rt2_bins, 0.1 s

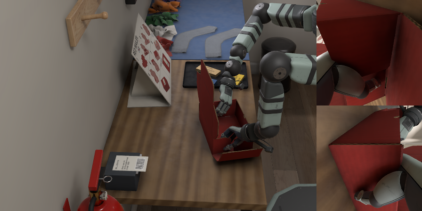R 488 -92 28, 54 17 -82, -15 98 11, 13, tips 10 20 105, 18 46 103, 4 46 104, -10 49 101. L 477 119 25, 66 10 -74, -14 99 2, 0, tips 13 -32 103, 18 -42 104, 4 -41 103, -10 -40 102. Base. Camera 634 1404 1105, 5 -82 -57, -100 -3 -5

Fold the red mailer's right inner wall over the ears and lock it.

0 128 129 128 134 129 128 213 128 126 128 128 130 128 128 131 128 128 130 128 128 128 128 128 128 128 255 128 128 128 128 128 128 128 128 128 128 128 128 128 128 128
